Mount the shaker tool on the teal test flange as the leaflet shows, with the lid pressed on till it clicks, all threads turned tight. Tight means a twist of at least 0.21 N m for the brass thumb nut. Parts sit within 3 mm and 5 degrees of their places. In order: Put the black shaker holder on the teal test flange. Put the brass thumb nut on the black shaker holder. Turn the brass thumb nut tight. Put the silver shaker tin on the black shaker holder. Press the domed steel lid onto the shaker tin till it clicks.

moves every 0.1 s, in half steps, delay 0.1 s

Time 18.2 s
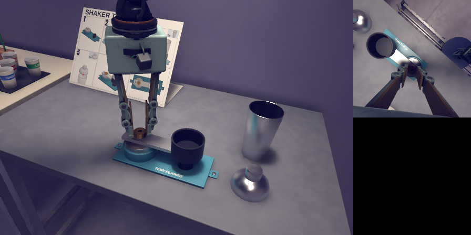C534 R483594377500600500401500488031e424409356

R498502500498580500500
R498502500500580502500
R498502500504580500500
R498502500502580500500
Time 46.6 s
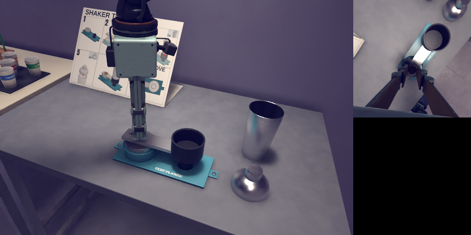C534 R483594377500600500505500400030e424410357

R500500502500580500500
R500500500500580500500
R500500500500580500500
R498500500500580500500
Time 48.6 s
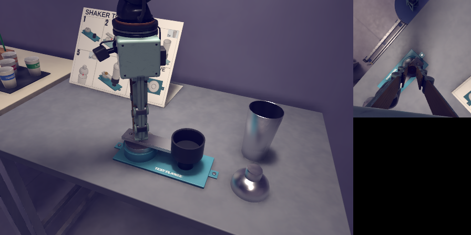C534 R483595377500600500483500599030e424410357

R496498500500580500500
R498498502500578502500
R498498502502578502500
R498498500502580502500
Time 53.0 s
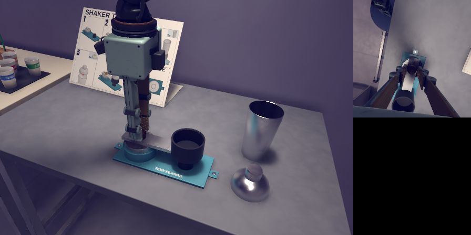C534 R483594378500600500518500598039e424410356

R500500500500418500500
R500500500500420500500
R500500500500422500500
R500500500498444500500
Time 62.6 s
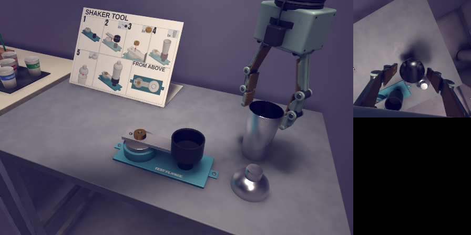C534 R562579380500600500556500417108e458444354

hold
R500500500
R500500500500500500460
R500500500500500500460
R500500500500500500460
hold
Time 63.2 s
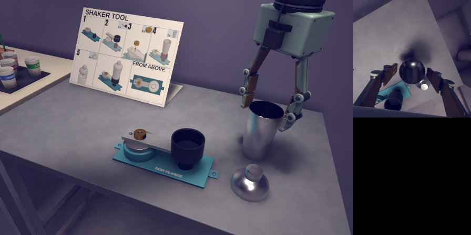C534 R562580380500600500556500417107e459445354

R500500500500500500460
R500500500500500500460
R500500500500500500490
R500500500500500500490
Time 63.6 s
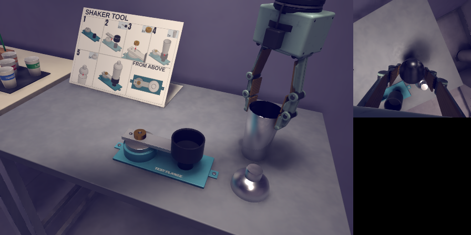C534 R562580380500600500556500417083e459445354

R500500500500500500490
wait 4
R500474500
R496446498
R477416494
R458408488
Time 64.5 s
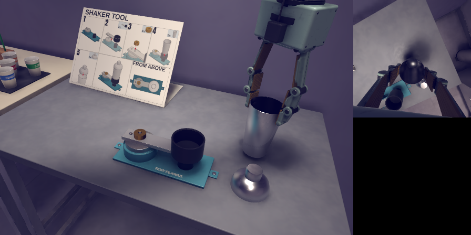C534 R562575380500600500556500417083e457442354

R436412483
R419426477
R407442474
R400452473
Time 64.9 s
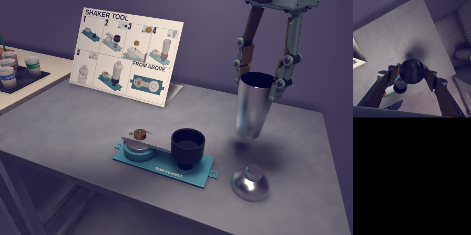C534 R550557376502600501556499417083e443424350

R396466471
R394480469
R400494471
R415508475
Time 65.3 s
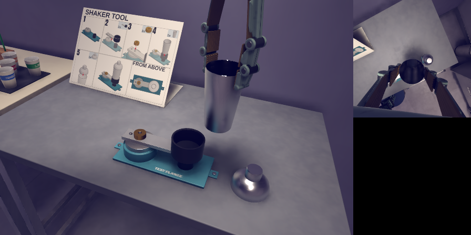C534 R527550370503600501556499417083e425408345

R444522484
R471526491
R490518497
hold
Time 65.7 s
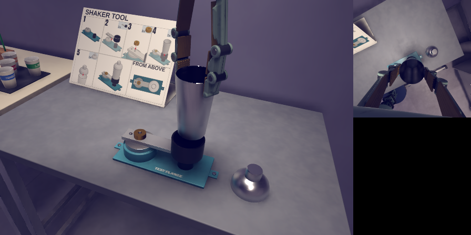C534 R514553366501600500556500417083e418402343

hold
hold
R500514498
R498526496
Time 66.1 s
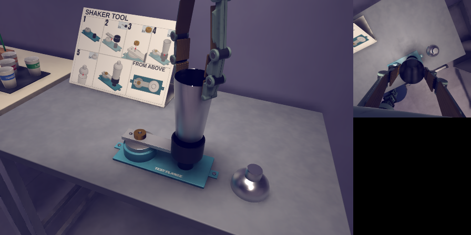C534 R514554366500600500556500417083e419403344

R500534498
R500530498
R500530500
R500526500
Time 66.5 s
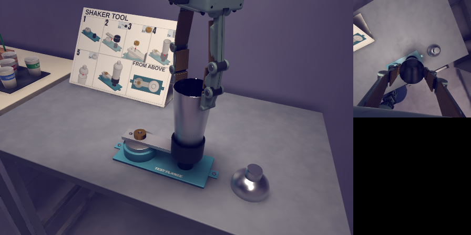C534 R514560366500600500556500417083e422405344

R500520500
R498516500
hold
R500502500
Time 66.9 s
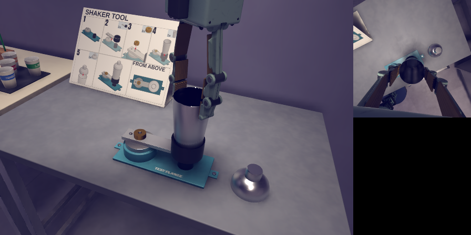C534 R514565366500600500556500417083e424407345

hold
hold
R500504500500500500516
hold
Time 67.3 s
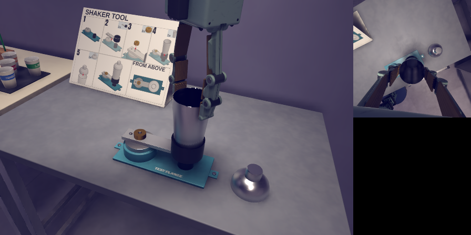C534 R514565366500600500556500417083e424407345

hold
R500502500
hold
hold
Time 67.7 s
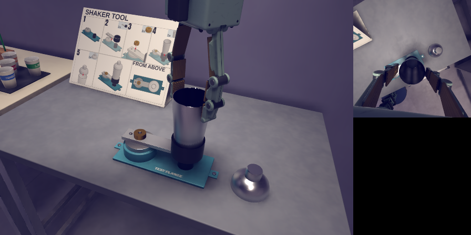C534 R514566366500600500556500417100e424407345

hold
hold
R500476500
R502452500
R515442492
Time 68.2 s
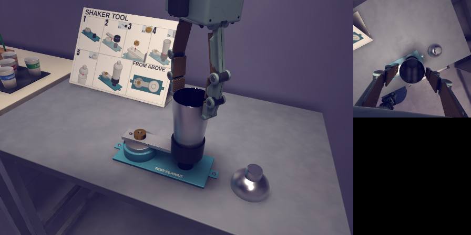C534 R514563366500600500556500417100e423406344

R538454484500500500460
R567472473
R589488464
R598512461
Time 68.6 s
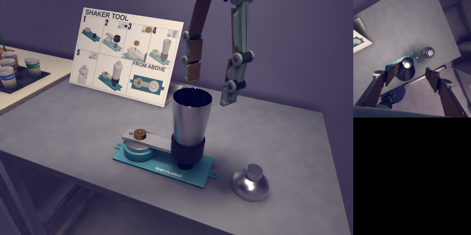C534 R524553361500600500556500417094e424406342

R598534459
R587558464
R575578470
R558594478
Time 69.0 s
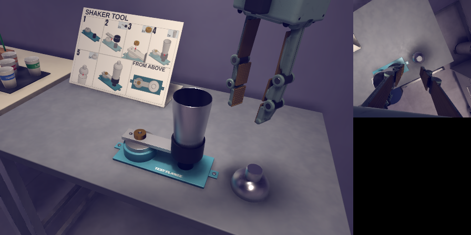C534 R543562353498600501556502417060e440419339

R542600483
R527598487
R515590492
R506568497
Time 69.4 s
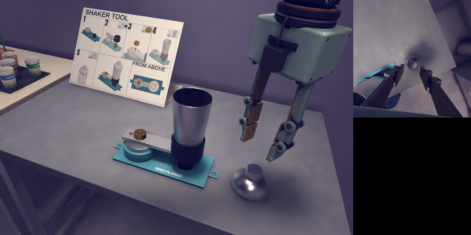C534 R551582350498600500556501417060e453433338

R502546500
R500522500
hold
hold
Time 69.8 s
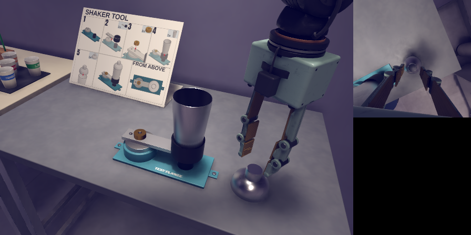C534 R552591350500600500556500417060e457438338

hold
hold
R500522500
R500544498
